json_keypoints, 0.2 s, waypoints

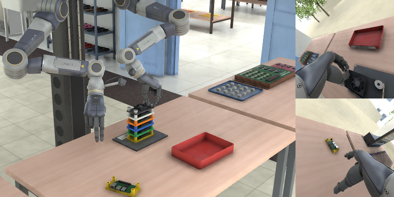R 437 -275 947, 0 0 -100, 74 -68 0, 96, tips 15 -12 123, 24 105 124, 6 106 125, -10 40 66, -22 39 60. L 401 48 961, 0 0 -100, -69 -72 0, 8, tips 14 -34 124, 24 -57 125, 6 -57 125, -10 -43 56, -22 -42 51. Base. Camera 1619 -1250 1686, -64 67 -37, 72 69 1
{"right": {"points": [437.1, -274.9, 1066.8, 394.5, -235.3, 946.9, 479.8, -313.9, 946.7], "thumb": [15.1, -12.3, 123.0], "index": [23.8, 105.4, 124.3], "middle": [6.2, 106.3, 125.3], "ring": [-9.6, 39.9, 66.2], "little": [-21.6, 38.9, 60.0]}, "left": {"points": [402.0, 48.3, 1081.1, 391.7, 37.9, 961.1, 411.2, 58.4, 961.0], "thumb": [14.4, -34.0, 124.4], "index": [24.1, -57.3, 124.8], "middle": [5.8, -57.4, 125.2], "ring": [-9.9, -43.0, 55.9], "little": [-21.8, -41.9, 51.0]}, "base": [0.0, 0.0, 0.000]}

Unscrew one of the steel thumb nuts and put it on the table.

{"right": {"points": [438.5, -274.4, 1067.3, 394.3, -234.8, 947.9, 479.7, -313.3, 946.7], "thumb": [14.9, -12.0, 123.1], "middle": [5.4, 106.3, 125.3], "ring": [-9.6, 39.9, 66.8], "little": [-21.2, 38.9, 60.3]}, "left": {"points": [401.1, 48.7, 1081.1, 395.2, 40.6, 961.2, 408.1, 55.9, 961.1], "thumb": [15.7, -47.1, 120.5], "index": [22.2, -52.4, 123.2], "middle": [5.6, -52.6, 123.1], "ring": [-10.0, -43.2, 55.8], "little": [-21.1, -41.1, 51.9]}, "base": [-0.3, 0.2, 0.000]}
